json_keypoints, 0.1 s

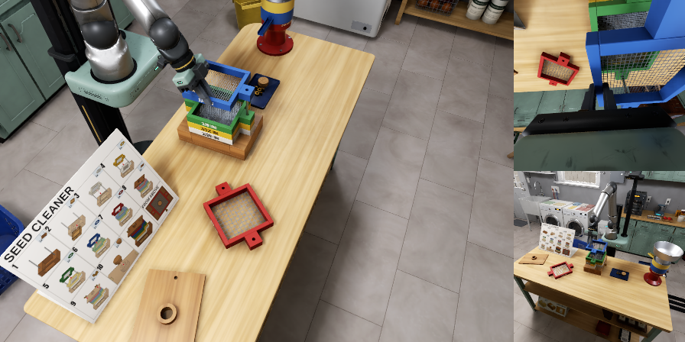R 497 -99 241, 50 2 -87, -5 100 0, 12. Base. Camera 953 -800 1052, -22 53 -82, 91 41 1
{"arm": {"points": [437.1, -101.8, 344.8, 497.5, -114.9, 240.7, 495.9, -82.6, 240.7]}, "base": [0.0, 0.0, 0.000]}

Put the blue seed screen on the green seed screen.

{"arm": {"points": [437.1, -101.7, 339.8, 497.2, -108.9, 235.7, 496.2, -88.6, 235.7]}}
